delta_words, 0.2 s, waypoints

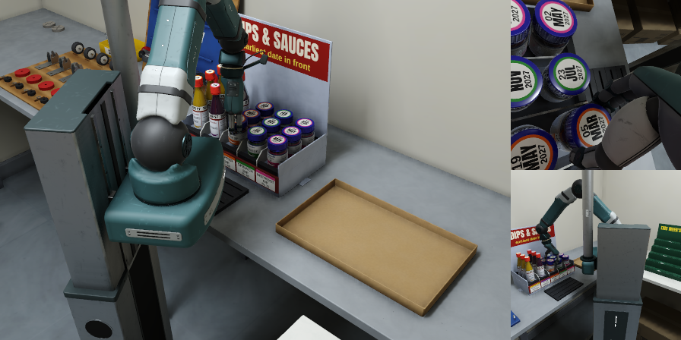R -72 803 1361, -1 93 37, -10 37 -93, 47, tips 15 16 124, 24 79 126, 6 79 125. Base. Camera 963, -2 58 81, 100 3 0

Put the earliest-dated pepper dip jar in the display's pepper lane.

R down 10 tipaway 0 close 15t501517497i499490499m500491498
